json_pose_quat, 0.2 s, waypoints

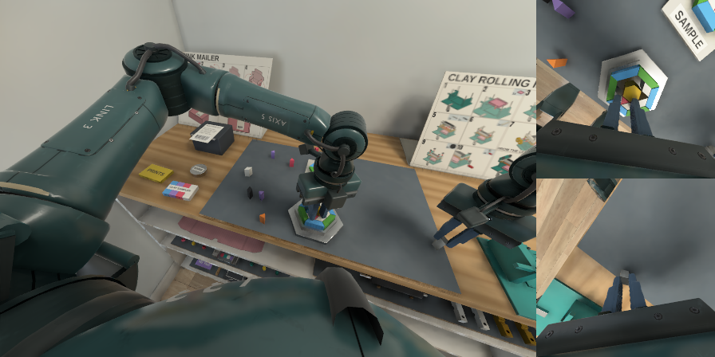R 413 -285 47, 0 0 -100, 57 82 0, 13. L 374 -5 61, 0 0 -100, 52 -86 0, 17. Base. Camera 106 27 418, 67 23 -70, 33 -95 0
{"right": {"position": [0.413, -0.285, 0.047], "rotation": [0.002, 0.297, 0.955, -0.002], "gripper": 0.013}, "left": {"position": [0.374, -0.005, 0.061], "rotation": [0.001, -0.964, -0.268, 0.000], "gripper": 0.017}, "base": [0.000, 0.000, 0.000]}

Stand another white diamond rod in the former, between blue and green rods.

{"right": {"position": [0.413, -0.283, 0.072], "rotation": [0.002, 0.297, 0.955, -0.001], "gripper": 0.011}, "left": {"position": [0.378, 0.003, 0.071]}}
